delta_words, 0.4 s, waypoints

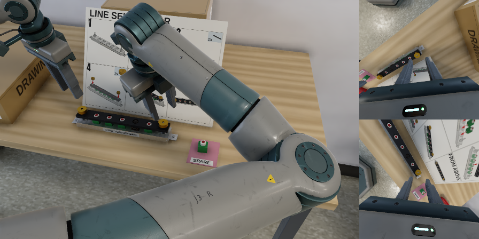R -39 470 537, 11 95 30, 77 -27 59, 44. L -291 473 617, 10 98 17, -80 -3 60, 44. Camera 604, 0 69 73, 100 -1 0

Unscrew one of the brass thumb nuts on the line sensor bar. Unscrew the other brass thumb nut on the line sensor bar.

R right 1 down 35 away 34 tipnear 14 cw 28 tipleft 10 L right 16 down 34 away 7 tipnear 10 ccw 2 tipleft 5
